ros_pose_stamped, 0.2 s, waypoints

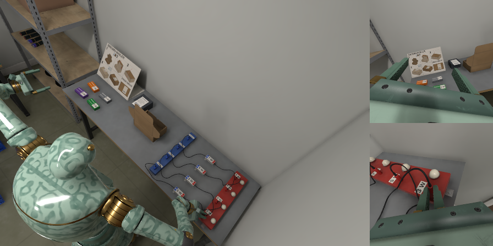R 354 -590 53, 29 -78 -55, -94 -35 0, 11. L 390 633 403, 95 -29 -7, -29 -86 -41, 110. Base. Camera -86 -441 1394, 58 18 -80, 50 -85 17
right_pose: {position: {x: 0.3541, y: -0.5897, z: 0.0525}, orientation: {x: 0.723, y: -0.502, z: 0.389, w: 0.272}}
right_gripper: {position: 0.0111}
left_pose: {position: {x: 0.3898, y: 0.6333, z: 0.4032}, orientation: {x: -0.684, y: 0.257, z: -0.681, w: 0.042}}
left_gripper: {position: 0.1100}
base: {forward: 0.0000, left: 0.0000, turn_left: 0.000}

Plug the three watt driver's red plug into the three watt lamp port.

right_pose: {position: {x: 0.3542, y: -0.5896, z: 0.0368}, orientation: {x: 0.730, y: -0.505, z: 0.377, w: 0.265}}
right_gripper: {position: 0.0004}
left_pose: {position: {x: 0.3910, y: 0.6317, z: 0.4036}, orientation: {x: -0.685, y: 0.257, z: -0.681, w: 0.042}}
base: {forward: 0.0002, left: 0.0000, turn_left: 0.000}
